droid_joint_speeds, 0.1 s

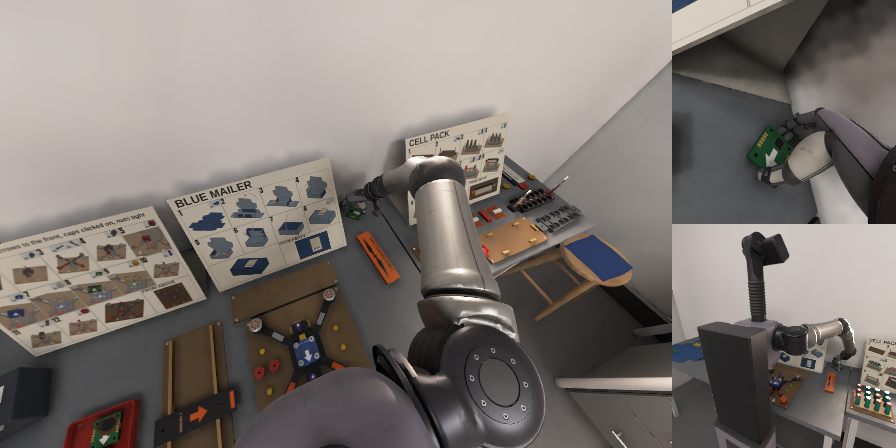R joints 98 30 7 59 -134 36 69, 576 -284 2, 1 1 -100, 72 69 2, 50, tips 12 3 104, 20 65 105, 5 66 105, -8 35 49. Torso joints 813. Base. Head -22 55. Camera 116 -29 665, 53 -21 -82, -38 -93 0

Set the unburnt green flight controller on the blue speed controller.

[0.25, 0.02, -0.10, 0.22, -0.03, -0.03, 0.03, 0.57, 0.000, 0.000, 0.000, 0.000, 0.000, 0.000, 0.000, 0.000, 0.000, 0.000, 0.008, -0.016, 0.000, 0.000, 0.000, 0.00, 0.00, 0.00]
